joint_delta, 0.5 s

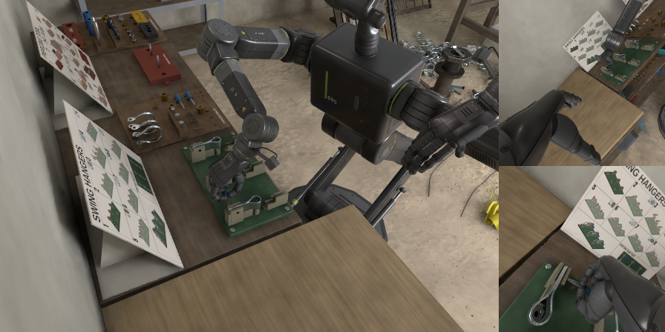R joints 119 12 -111 94 70 -76 104, 568 -4 34, 1 3 -100, 96 -29 0, 0, tips 18 37 106, 19 54 108, 7 45 63, -10 43 56, -22 42 50. L joints 128 81 -55 108 114 -108 12, 326 367 311, 0 0 -100, -87 49 0, 96, tips 15 12 123, 21 -106 124, 4 -106 125, -13 -107 122, -28 -104 102. Torso joints 172. Base. Camera 999 546 861, -48 -52 -71, -75 67 2

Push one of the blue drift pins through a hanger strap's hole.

R500490503489510493492500t502517491i504482485m500500500r500499500l500500500 L500500500500500500499500 B500500500
